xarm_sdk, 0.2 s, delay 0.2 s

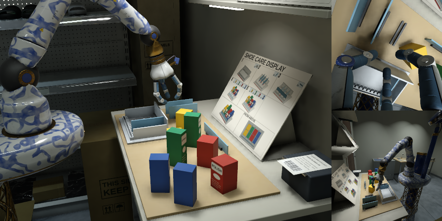R 577 61 978, 25 -3 -97, -17 -98 -1, 40, tips 0 -28 147, 24 14 147, -24 14 146. Base. Camera 62 -1067 1388, 38 86 -35, 91 -42 -4
arm.set_servo_cartesian([577.1, 61.1, 978.1, -179.4, -14.7, -10.2])
arm.set_gripper_position(237)
arm.move_thumb(0.0, -28.0, 146.7)
arm.move_index(23.9, 13.9, 146.5)
arm.move_middle(-23.8, 14.0, 146.3)
base.move(0.0, 0.0, 0.0)

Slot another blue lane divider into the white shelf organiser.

arm.set_servo_cartesian([647.3, 88.9, 954.2, -179.9, -15.0, -10.2])
arm.move_thumb(0.0, -27.6, 146.7)
arm.move_index(23.7, 14.2, 146.5)
arm.move_middle(-23.7, 14.4, 146.2)
